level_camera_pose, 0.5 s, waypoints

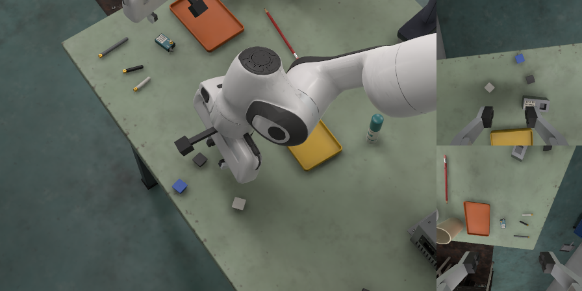R -156 1189 917, 0 100 -2, -72 -1 -69, 80. L -62 1288 628, -30 94 -14, -46 -2 89, 42. Camera 1452, -4 89 45, 100 5 0
R461797479500600498428499431080 L485822407470594486454498589042

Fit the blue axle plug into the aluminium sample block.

L470841413465586463428500569042
